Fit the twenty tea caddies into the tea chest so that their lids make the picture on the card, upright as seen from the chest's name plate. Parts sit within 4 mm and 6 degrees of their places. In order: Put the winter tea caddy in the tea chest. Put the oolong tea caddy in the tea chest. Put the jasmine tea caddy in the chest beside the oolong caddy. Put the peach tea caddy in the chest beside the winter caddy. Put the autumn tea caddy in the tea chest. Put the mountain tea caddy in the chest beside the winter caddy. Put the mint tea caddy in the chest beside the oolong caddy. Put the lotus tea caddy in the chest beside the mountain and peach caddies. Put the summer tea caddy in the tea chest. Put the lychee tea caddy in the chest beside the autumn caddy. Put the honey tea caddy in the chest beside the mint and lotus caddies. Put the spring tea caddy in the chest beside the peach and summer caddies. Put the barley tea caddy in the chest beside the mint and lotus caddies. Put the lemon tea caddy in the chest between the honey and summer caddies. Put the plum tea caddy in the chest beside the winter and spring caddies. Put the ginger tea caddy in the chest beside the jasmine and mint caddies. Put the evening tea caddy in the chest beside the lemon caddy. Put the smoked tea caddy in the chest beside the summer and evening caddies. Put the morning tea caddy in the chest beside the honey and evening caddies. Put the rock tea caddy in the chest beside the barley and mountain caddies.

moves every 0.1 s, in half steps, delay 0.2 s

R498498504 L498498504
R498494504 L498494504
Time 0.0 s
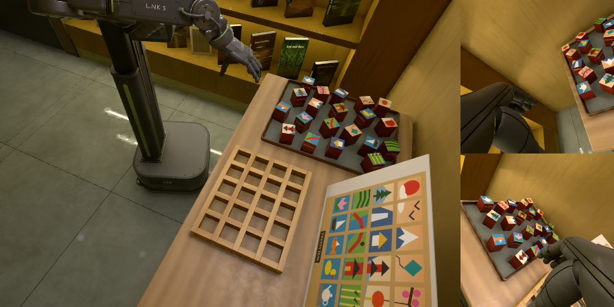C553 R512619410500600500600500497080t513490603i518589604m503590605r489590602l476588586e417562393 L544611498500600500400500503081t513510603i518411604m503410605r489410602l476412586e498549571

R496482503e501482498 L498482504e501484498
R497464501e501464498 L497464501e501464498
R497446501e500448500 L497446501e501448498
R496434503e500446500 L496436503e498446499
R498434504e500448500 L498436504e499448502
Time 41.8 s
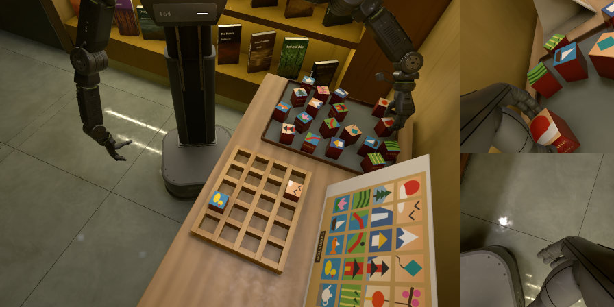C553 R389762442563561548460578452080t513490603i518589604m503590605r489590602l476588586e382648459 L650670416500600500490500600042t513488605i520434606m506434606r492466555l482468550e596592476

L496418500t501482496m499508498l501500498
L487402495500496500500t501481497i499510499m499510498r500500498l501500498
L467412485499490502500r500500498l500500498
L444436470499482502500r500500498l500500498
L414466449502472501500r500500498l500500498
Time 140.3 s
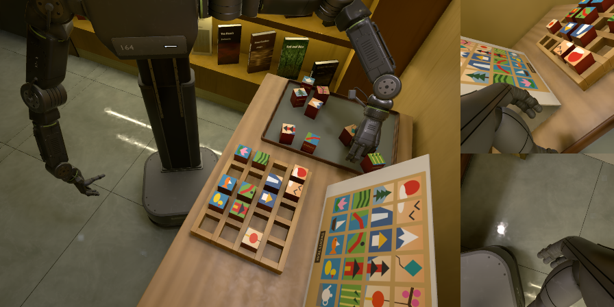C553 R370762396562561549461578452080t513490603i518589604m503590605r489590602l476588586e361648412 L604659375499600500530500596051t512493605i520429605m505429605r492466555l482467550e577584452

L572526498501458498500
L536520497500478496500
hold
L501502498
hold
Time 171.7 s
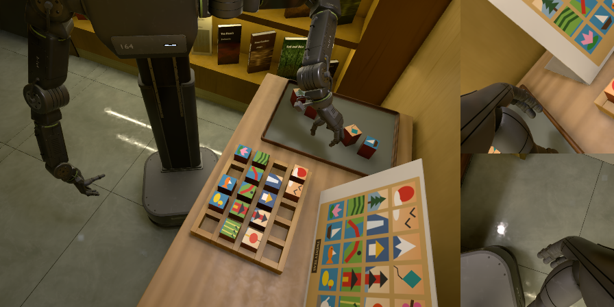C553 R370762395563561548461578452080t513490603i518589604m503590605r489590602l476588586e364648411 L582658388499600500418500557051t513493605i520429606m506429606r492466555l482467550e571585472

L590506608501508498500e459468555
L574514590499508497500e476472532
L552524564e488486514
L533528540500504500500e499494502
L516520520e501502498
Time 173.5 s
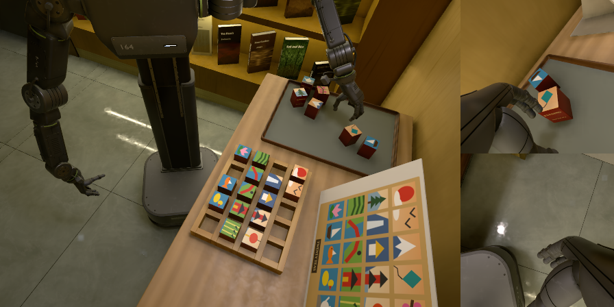C553 R370762396562561549461578452080t513490603i518589604m503590605r489590602l476588586e362648412 L607663418500600500423500564051t513493605i520429606m506429606r492466555l482467550e560577489

B490485527
L496496503 B483474545
B479467557
B477464562
B478466559
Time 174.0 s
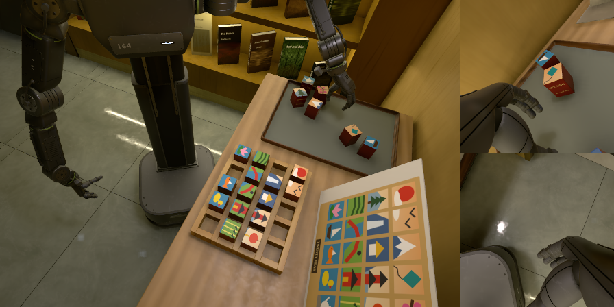C553 R368762392558561554465578449080t513490603i518589604m503590605r489590602l476588586e359648409 L602663436499600500418499557051t513493605i520429606m506429606r492466555l482467550e551577499

B482472548
B489482531
hold
hold
hold
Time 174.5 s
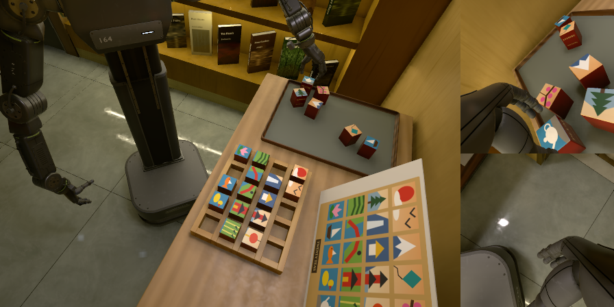C553 R362762387548561563475578443080t513490603i518589604m503590605r489590602l476588586e351648400 L585662470500600500409500543051t513493605i520429606m506429606r492466555l482467550e523577525

hold
hold
hold
hold
hold
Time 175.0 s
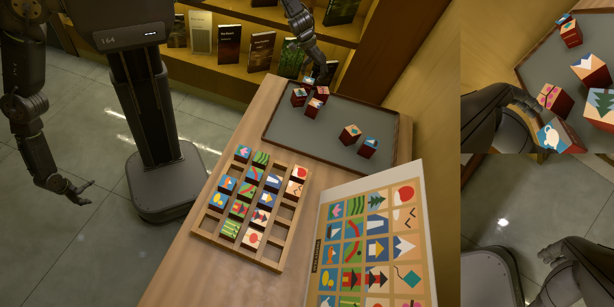C553 R363762387548561563474578443080t513490603i518589604m503590605r489590602l476588586e352648401 L587663469500600500410500543051t513493605i520429606m506429606r492466555l482467550e524577525

hold
L498514504
L497526505
L497538505500498500500
L498538504
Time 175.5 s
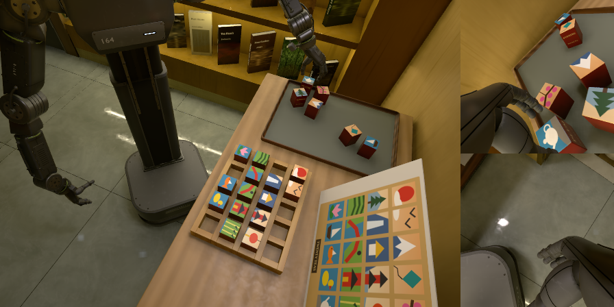C553 R363762387548561563474578443080t513490603i518589604m503590605r489590602l476588586e352648401 L587664469500600500410500543051t513493605i520429606m506429606r492466555l482467550e524578525

L499528502
hold
L498502499
hold
hold
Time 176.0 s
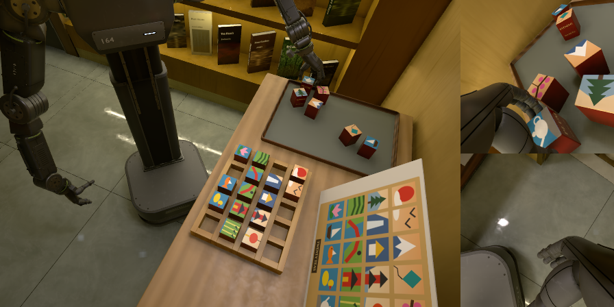C553 R363762387548561563474578443080t513490603i518589604m503590605r489590602l476588586e351648401 L587670470500600500409500542051t513493605i520429606m506429606r492466555l482467550e525582524

Lt500498500i500501500m500503500
Lt500495500i500504500m500505500
Lm500505500
Lt500496500i500504500m500505500
Lt500496500i500505500m500504500
L499494502t500498499i500502499m500502499
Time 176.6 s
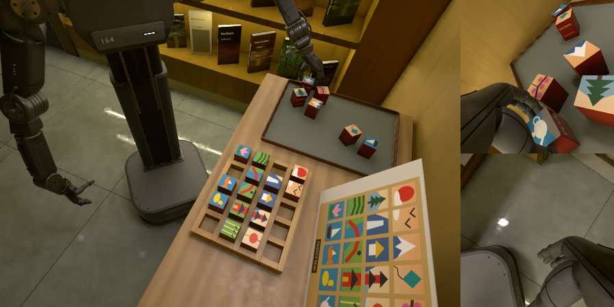C553 R363762387548561563474578443080t513490603i518589604m503590605r489590602l476588586e352648401 L586670469500600500409500542044t513489605i520432606m505433606r492466555l482467550e525582524

L500476500t501490499i499504499m500504499r500500499l501500499
L500450500t501483497i499507499m500507498r500500497l501500498
L498418499t501481497i499508499m500508498
L496398498t501481497i499510499m499510498l500500498
L493404492500502500500r500500498l500500498e480440507
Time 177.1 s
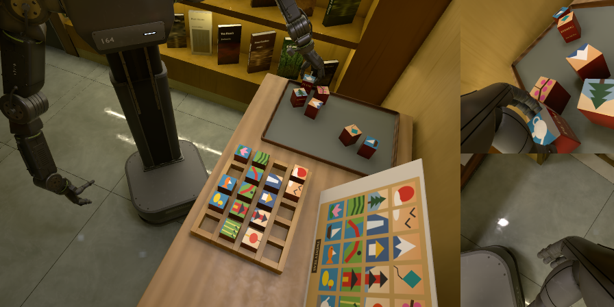C553 R363762387548561563474578443080t513490603i518589604m503590605r489590602l476588586e352648401 L587667469500600500409500542040t513487604i520435605m506435605r492466554l482467549e524580525

L487424482500506500500r500500498
L473456458500514500500m500510497r500500498l501499498
L456480433500520500500
L439494403500528500500t501482497m500509498r500500498l500500498
L428498381500536500500
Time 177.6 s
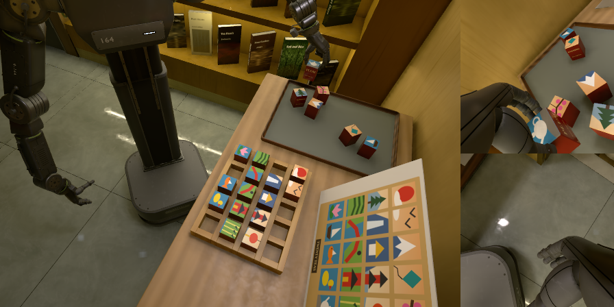C553 R363762387548561563474578443080t513490603i518589604m503590605r489590602l476588586e352648401 L585649467500600500411500545039t513487605i520435606m505435605r492466551l482467546e521568526

L418500369500540500500t501483497i500508499r500499498l500500498e544530469
L414500365500540500500m500508498l500499499
L414498365497540501500t500484497r500499499
L413498367497540501500
L414498365497542501500
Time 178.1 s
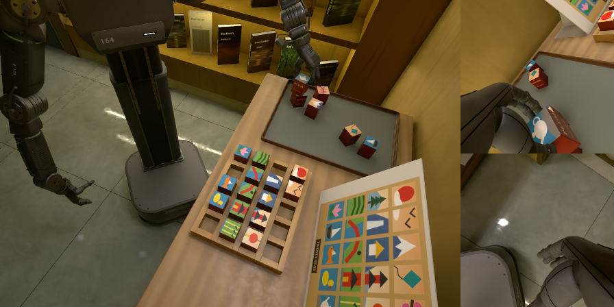C553 R363762387548561563474578443080t513490603i518589604m503590605r489590602l476588586e351648401 L568649439500600501427500568039t513487605i520435606m505435605r492465548l482466543e531574518

L414500365500542500500t501485497i499507499r499499499
L414498365500542500500
L413498367499540502500
L413498367499540502500t502483497i499508499r500499499l500499500
L413498367497540501500t502481496i499509498m499509497
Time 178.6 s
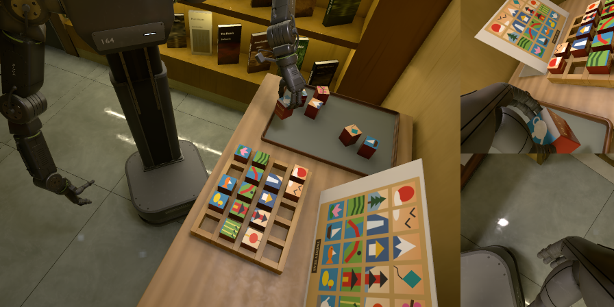C553 R363762387548561563474578443080t513490603i518589604m503590605r489590602l476588586e351648401 L551649412500600501449499586039t512487604i520435606m506435605r491465547l482465543e544579503

L413498367498540499500e537530356
L415498368498540499500e524522354
L415496368498542499500e511518349
L415498368497542501500e498514351
L415498368497540501500
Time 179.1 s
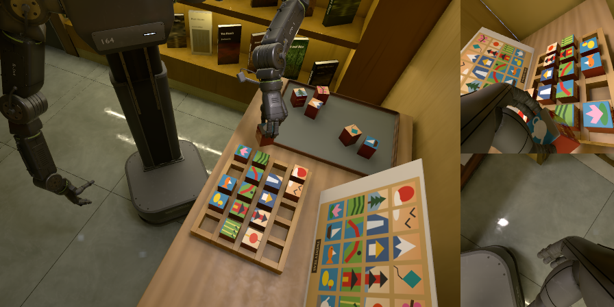C553 R363762387548561563474578443080t513490603i518589604m503590605r489590602l476588586e351648401 L532649382500600501477499597039t513487604i520435605m505435605r491464547l482464543e554586473

L415498368499540502500
L416496366500540500500
L416496366498540499500
L416498368497540501500
L419498372497538501500e428504372
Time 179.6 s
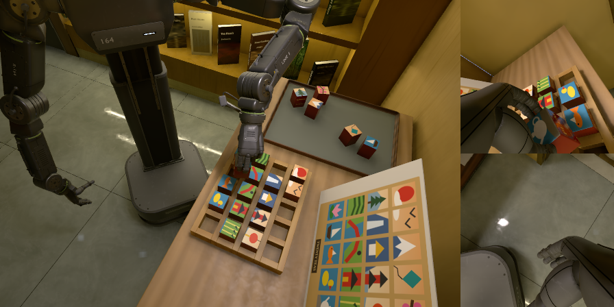C553 R363762387548561563474578443080t513490603i518589604m503590605r489590602l476588586e352648401 L514649352500600501508499600039t513487604i520435605m505435605r491464547l482464543e551589440

L430498390497534501500
L444496411496526500500
L465500443496518500500
L483508468
L498532487498504499500
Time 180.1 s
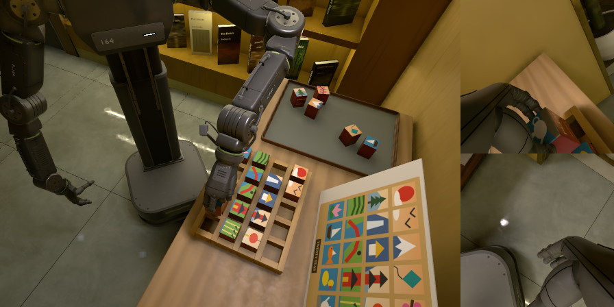C553 R363762386548561563474578444080t513490603i518589604m503590605r489590602l476588586e351648401 L497649326500600501535499594039t513487604i520435605m505435605r491464547l482464543e537590414

L502554496
L502564501
L501558503
L503538504t500481497m500509498
hold
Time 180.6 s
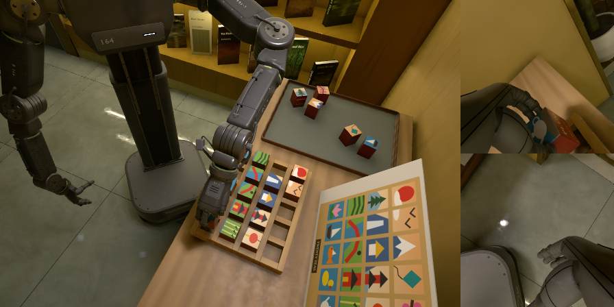C553 R363762387548561563474578443080t513490603i518589604m503590605r489590602l476588586e351648401 L494656321500600500539500592039t513487604i520435605m505435605r491464547l482464543e532595409

hold
hold
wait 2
L500498504
L502496505
hold
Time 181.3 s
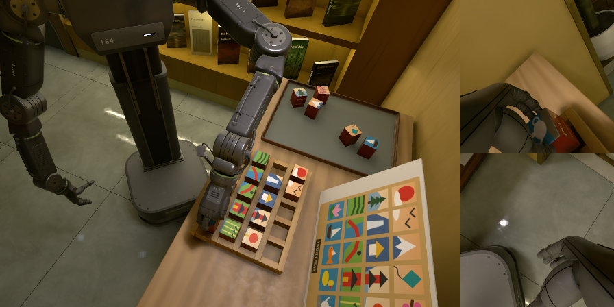C553 R363762387548561563474578444080t513490603i518589604m503590605r489590602l476588586e351648401 L495661321500600500539500592039t511487605i520435605m505435605r491464547l482464543e531598409

hold
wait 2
L495500504t502482496
L493502505
L493504505
L496506503e496496495
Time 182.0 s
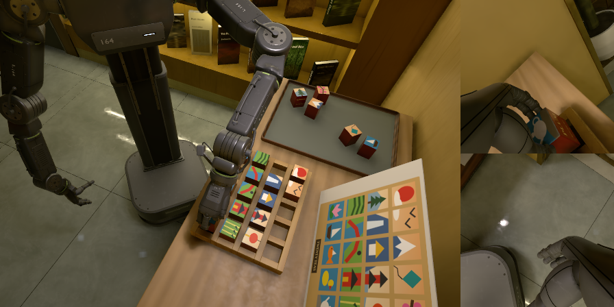C553 R363762387548561563474578444080t513490603i518589604m503590605r489590602l476588586e351648401 L494661322500600500539500592039t512487604i520435605m505435605r491464547l482464543e531598410

L499510502
L499510502
L500512504
L501512503
L501512503
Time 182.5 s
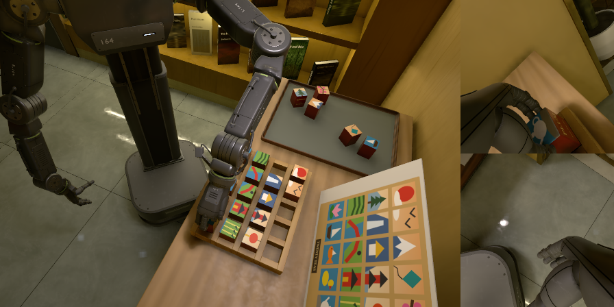C553 R363762387548561563474578444080t513490603i518589604m503590605r489590602l476588586e351648401 L494664322500600500539500592039t512487604i520435605m505435605r491464547l482464543e530598409

L501512503
L501512503
L501514503
L501512503
L501512503
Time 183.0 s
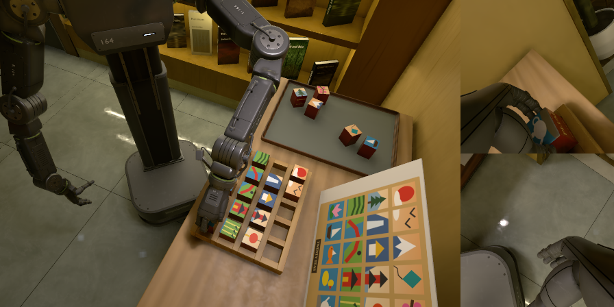C553 R363762387548561563474578444080t513490603i518589604m503590605r489590602l476588586e351648401 L494667322500600500539500592039t512487604i520435605m505435605r491464547l482464543e530599409

L501512503
L501512503
L500510504
hold
hold
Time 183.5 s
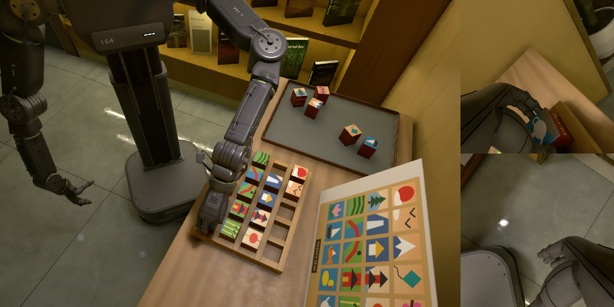C553 R363762387548561563474578444080t513490603i518589604m503590605r489590602l476588586e351648401 L494670322500600500539500592039t512487604i520435605m505435605r491464547l482464543e529601409

hold
Lt501489499i500505500m500506499
L501498503t500499500i500501500m500501500
Lt500501500i500499500m500499500
L501494503t500501500i500499500m500498500
L501478503t500502500i500498500m500498500
L500460504t500502500i500497500m500498500
L505444512500496500500t500504500i500495500m500496500r500500501l500500501
L513442523500490500500i500497500r500502505l501502504
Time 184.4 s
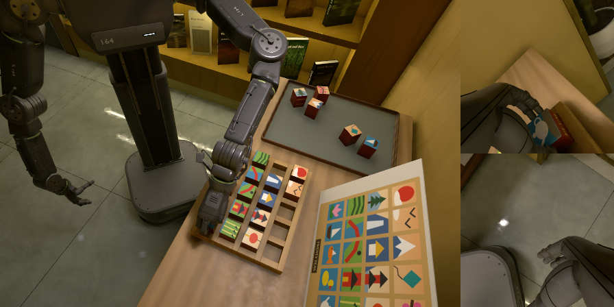C553 R363762386548561563474578444080t513490603i518589604m503590605r489590602l476588586e351648401 L494667322500600500539500592045t512490604i520432605m505432605r491464547l482464543e530600409

L530458550500478500500t501502500r500501504l500501503
L549478578500464500500r500502505l500502504
L569494608502450501500r500501504l500500502
L580498625501442503500r500501503e572494611
L584498634499436502500r500500502l500500501e564498621
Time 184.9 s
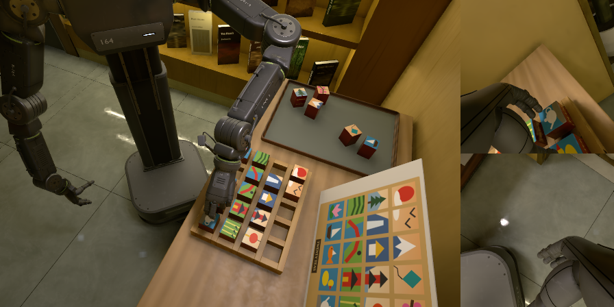C553 R363762386548561563474578444080t513490603i518589604m503590605r489590602l476588586e351648401 L499659331501600500525500597051t513493604i520429605m505429605r492466552l482467547e537595416

L584500639500436500500l500500501e555496625
L584500639500434500500r500500501
L585500637502436501500l501500501
L587500638503436499500
L587500638503436499500
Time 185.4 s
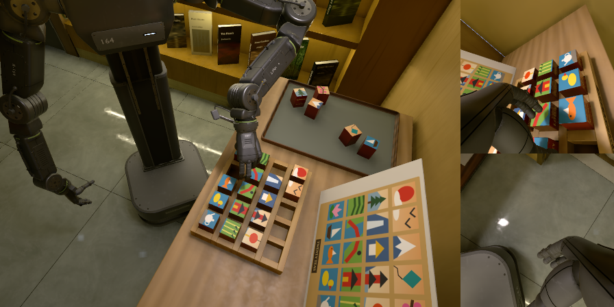C553 R363762387548561563474578443080t513490603i518589604m503590605r489590602l476588586e351648401 L518659360500600499478501597051t513493604i520429605m505429605r492466555l481466549e551595442

L586502640503434499500l500501501
L586502640502434501500
L587500638503434499500
L585500637503434499500
L585500637503434499500
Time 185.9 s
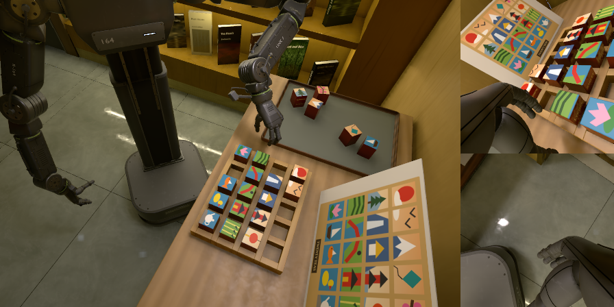C553 R363762387548561563474578443080t513490603i518589604m503590605r489590602l476588586e351648401 L536659390499600499435500576051t513493604i520429605m505429605r492466556l482467550e554591470

L584500639503436499500
L586502640503436499500
L586500640502434501500e465458586
L586500640502434501500e460462578
L585500637502434501500e459468571
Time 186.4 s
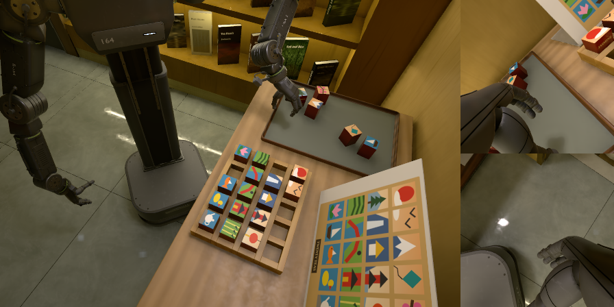C553 R363762387548561563474578443080t513490603i518589604m503590605r489590602l476588586e351648401 L555659419500600500407500536051t513493604i520429605m505429605r492466556l482467550e549581492

L580508630503440499500
L572514616501446498500
L553524588501460498500
L535528557501472498500
L516522529
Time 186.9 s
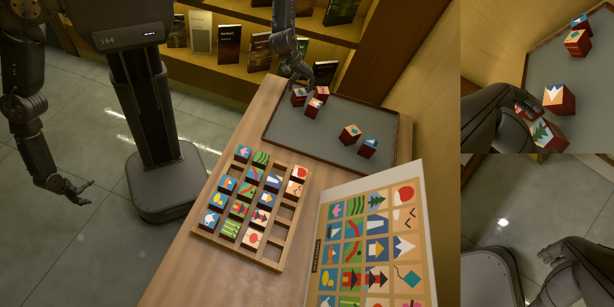C553 R363762387548561563474578443080t513490603i518589604m503590605r489590602l476588586e351648401 L572661447500600499400499491051t513493604i520429605m505429605r492466556l482467550e541574507

hold
hold
hold
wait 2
L498500499
hold
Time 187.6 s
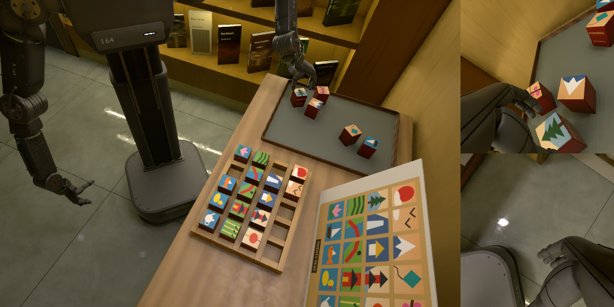C553 R363762387548561563474578443080t513490603i518589604m503590605r489590602l476588586e351648401 L575664452500600500402500483051t513493604i520429605m505429605r492466556l482467550e541574507

hold
hold
L496506498500498500500
L496514498
L496526498502498501500
L498532499
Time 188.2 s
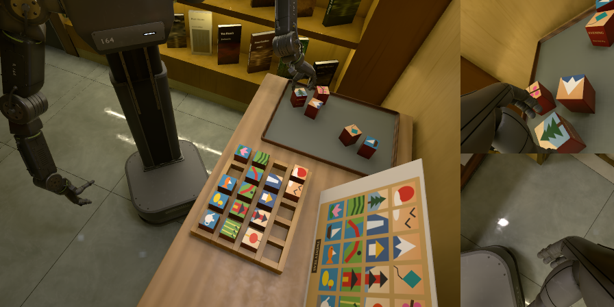C553 R363762387548561563474578443080t513490603i518589604m503590605r489590602l476588586e351648401 L575665452500600500402500482051t513493604i520429605m505429605r492466556l482467550e541574507

L500526500
hold
hold
hold
L497498501t500497500i500503500m500503500
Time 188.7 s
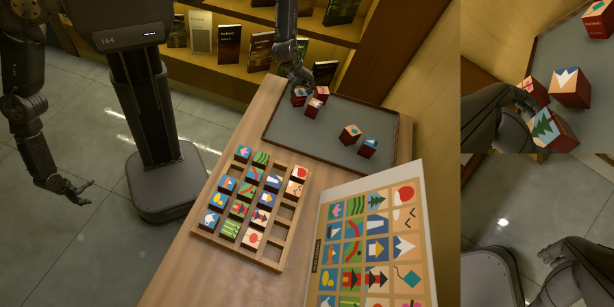C553 R363762387548561563474578443080t513490603i518589604m503590605r489590602l476588586e351648401 L575670451500600501402500482051t513493604i520429605m505429605r492466556l482467550e544576503

Lt500495500i500505500m500505500
Lt500495500i500505500m500505500
Lt500495500i500505500m500505500
Lt500499500i500501500m500501500
L497494501t500493499i500503499m500503499r500500499l500500499
L497476501t501486498i499506499m500506498r500500497l501500498
L497450496498504499500t501481497i499508499m500509498
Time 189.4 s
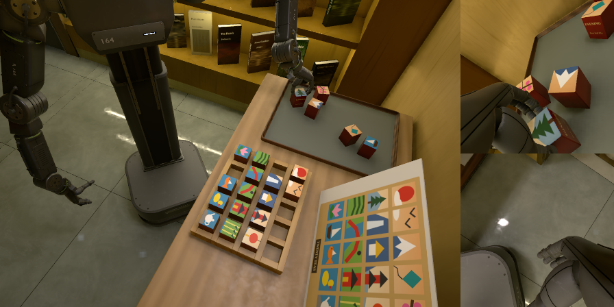C553 R363762387548561563474578443080t513490603i518589604m503590605r489590602l476588586e351648401 L575670451500600501402500482042t513489605i520434605m505434606r492466556l482467550e544576503

L492420482498514499500t501483497i499508499m500508498l501500498
L485404460498530499500t501482497i499510499m500510498r500500498l501500498
L474414429500552500500r500500498e483488523
L465438404500570500500r500500498l500500498
L460466385500586500500
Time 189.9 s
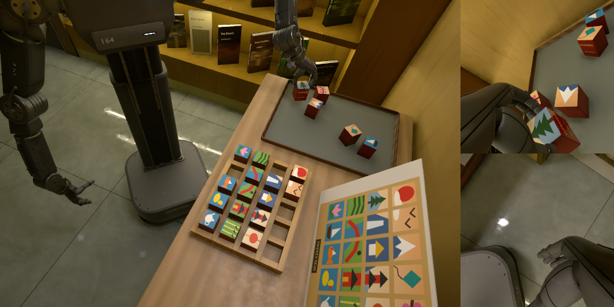C553 R363762387548561563474578443080t513490603i518589604m503590605r489590602l476588586e351648401 L574656447500600500400500493039t513487604i520435605m505435605r492467552l483467547e540573508

L457486374500592500500t501481496r500500498l500500498
L455496369499596502500
L451500367497598501500
L453500368497598501500r500499498l500499499
L451500367497598501500
